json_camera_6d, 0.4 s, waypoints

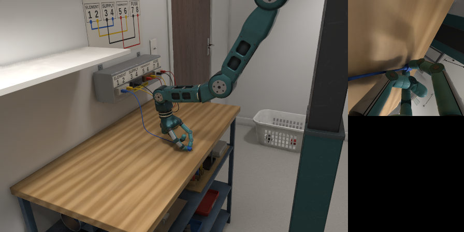R 51 130 1219, 57 81 -16, 45 -47 -76, 24, tips 0 30 105, 13 8 150, -13 8 150. Base. Camera 603, -4 -92 -39
{"arm": {"position": [0.051, 0.130, 1.219], "rotation": [0.690, -0.356, 0.630, 0.451, -0.469, -0.759], "gripper": 0.024, "thumb": [0.000, 0.030, 0.105], "index": [0.013, 0.008, 0.150], "middle": [-0.013, 0.008, 0.150]}, "base": [0.000, 0.000, 0.000]}

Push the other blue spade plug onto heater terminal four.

{"arm": {"position": [0.044, 0.068, 1.210], "rotation": [0.923, -0.184, 0.338, 0.265, -0.334, -0.905], "gripper": 0.009, "thumb": [0.000, 0.030, 0.106], "index": [-0.003, -0.002, 0.139], "middle": [0.003, -0.002, 0.139]}, "base": [0.000, 0.000, 0.000]}
